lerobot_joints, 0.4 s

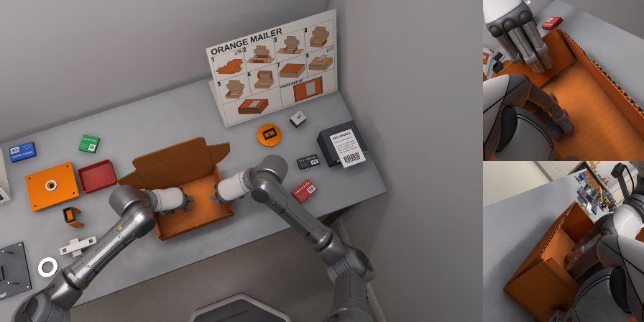R joints 16 28 -18 110 66 -79 -60, 550 -159 820, 21 14 -97, -3 99 13, 9, tips 17 38 132, 25 64 134, 7 64 133, -11 45 63. L joints 44 30 -59 96 70 -58 -29, 566 -4 798, 0 0 -100, -1 100 0, 26, tips 15 -30 134, 26 -73 135, 7 -73 135, -11 -44 72. Torso joints 769. Base. Camera 241 -100 2099, 30 -11 -95, -34 -94 0
{"right_j1.pos": 15.7, "right_j2.pos": 28.0, "right_j3.pos": -18.0, "right_j4.pos": 109.9, "right_j5.pos": 66.3, "right_j6.pos": -78.9, "right_j7.pos": -60.2, "right_grip.pos": 9, "right_thumb_x.pos": 16.7, "right_thumb_y.pos": 38.3, "right_thumb_z.pos": 132.2, "right_index_x.pos": 25.2, "right_index_y.pos": 64.1, "right_index_z.pos": 134.4, "right_middle_x.pos": 7.0, "right_middle_y.pos": 63.7, "right_middle_z.pos": 133.4, "right_ring_x.pos": -10.9, "right_ring_y.pos": 45.2, "right_ring_z.pos": 62.9, "left_j1.pos": 44.2, "left_j2.pos": 29.9, "left_j3.pos": -59.3, "left_j4.pos": 96.4, "left_j5.pos": 69.8, "left_j6.pos": -58.1, "left_j7.pos": -29.2, "left_grip.pos": 25, "left_thumb_x.pos": 15.3, "left_thumb_y.pos": -30.5, "left_thumb_z.pos": 133.6, "left_index_x.pos": 25.7, "left_index_y.pos": -72.9, "left_index_z.pos": 135.2, "left_middle_x.pos": 6.9, "left_middle_y.pos": -73.0, "left_middle_z.pos": 135.3, "left_ring_x.pos": -11.0, "left_ring_y.pos": -43.6, "left_ring_z.pos": 71.7, "t1.pos": 769.3, "forward.pos": 0.0, "left.pos": 0.0, "turn_left.pos": 0.0}

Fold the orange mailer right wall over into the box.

{"right_j1.pos": 15.7, "right_j2.pos": 28.1, "right_j3.pos": -18.6, "right_j4.pos": 109.5, "right_j5.pos": 64.9, "right_j6.pos": -79.1, "right_j7.pos": -59.6, "right_grip.pos": 0, "right_thumb_x.pos": 13.9, "right_thumb_y.pos": 62.0, "right_thumb_z.pos": 122.9, "right_index_x.pos": 22.9, "right_index_y.pos": 49.8, "right_index_z.pos": 128.4, "right_middle_x.pos": 6.0, "right_middle_y.pos": 49.9, "right_middle_z.pos": 126.3, "right_ring_x.pos": -10.9, "right_ring_y.pos": 46.2, "right_ring_z.pos": 61.9, "left_j1.pos": 44.0, "left_j2.pos": 29.8, "left_j3.pos": -59.5, "left_j4.pos": 95.8, "left_j5.pos": 69.8, "left_j6.pos": -58.1, "left_j7.pos": -29.6, "left_grip.pos": 37, "left_thumb_x.pos": 13.3, "left_thumb_y.pos": -21.1, "left_thumb_z.pos": 134.6, "left_index_x.pos": 26.5, "left_index_y.pos": -75.8, "left_index_z.pos": 136.0, "left_middle_x.pos": 6.9, "left_middle_y.pos": -73.5, "left_middle_z.pos": 135.0, "left_ring_x.pos": -11.0, "left_ring_y.pos": -43.6, "left_ring_z.pos": 71.8, "t1.pos": 768.5, "forward.pos": -0.1, "left.pos": 0.0, "turn_left.pos": 0.0}
